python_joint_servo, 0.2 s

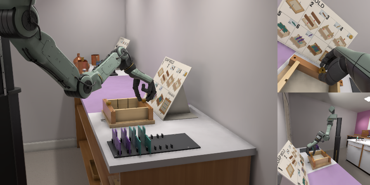R joints -90 42 70 -29 -88 49, 168 718 102, 0 0 -100, 81 59 0, 21, tips 18 36 148, 31 75 150, 8 76 150, -14 51 68. Torso joints 686. Base. Camera 984 -833 559, -46 85 -24, 88 48 -1
arm.servo_j([-1.571, 0.726, 1.220, -0.511, -1.533, 0.849])
arm.gripper.move(0.021)
arm.move_thumb(0.018, 0.036, 0.148)
arm.move_index(0.031, 0.075, 0.150)
arm.move_middle(0.008, 0.076, 0.150)
arm.move_ring(-0.014, 0.051, 0.068)
torso.move(0.686)
base.move(0.000, 0.000, 0.000)

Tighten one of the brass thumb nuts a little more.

arm.servo_j([-1.564, 0.716, 1.238, -0.490, -1.518, 0.804])
arm.gripper.move(0.027)
arm.move_thumb(0.018, 0.032, 0.148)
arm.move_index(0.031, 0.080, 0.150)
arm.move_middle(0.008, 0.081, 0.150)
